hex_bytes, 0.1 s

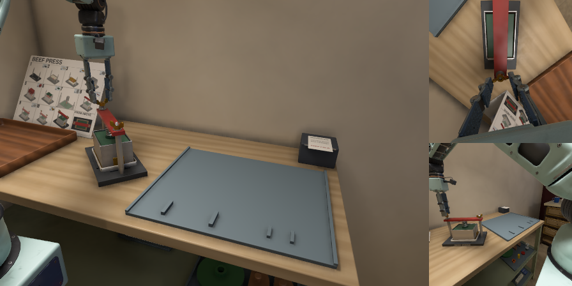R -358 237 887, -1 100 1, -69 0 -72, 40. Base. Camera 440, 2 40 92, 100 -5 0

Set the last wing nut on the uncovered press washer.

8007FE81580180082BC81800800800
